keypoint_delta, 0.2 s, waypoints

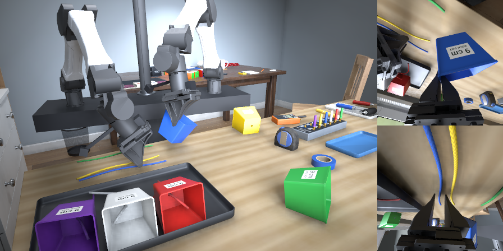R -157 349 666, 54 83 13, -23 0 97, 23. L -52 258 752, 14 94 -30, 54 18 82, 1. Camera 364, -1 34 94, 100 3 0

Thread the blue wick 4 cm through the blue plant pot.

R500502499495498524506498479 L499500500499499497504501504
